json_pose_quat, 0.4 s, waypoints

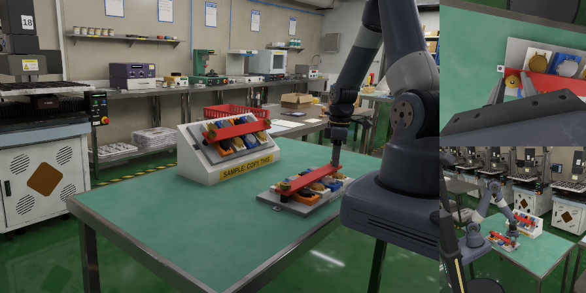R 335 -184 65, 0 0 -100, -46 89 0, 36. Base. Camera -129 870 404, 66 -70 -27, -72 -69 3
{"arm": {"position": [0.335, -0.184, 0.065], "rotation": [0.000, 0.236, -0.972, 0.000], "gripper": 0.036}, "base": [0.000, 0.000, 0.000]}

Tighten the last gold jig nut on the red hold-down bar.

{"arm": {"position": [0.326, -0.187, 0.116]}}
